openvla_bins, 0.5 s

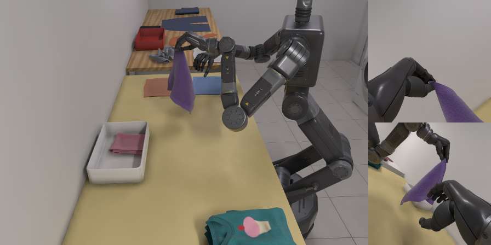R 100 -265 1595, -34 93 -14, -38 -27 -88, 55, tips 15 12 124, 21 81 125, 4 82 125, -13 82 122, -28 85 109. L -23 -329 1347, -76 37 53, 57 78 27, 0, tips 16 -41 125, 21 -55 127, 4 -44 124, -13 -47 122, -27 -49 109. Base. Camera 823, -3 -85 -53

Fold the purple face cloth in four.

128 128 128 128 128 128 147 128 128 128 128 128 128 128 128 128 128 128 128 128 128 128 128 128 128 128 128 128 0 128 128 128 128 128 128 128 128 128 128 128 128 128 128 128 128 128 128
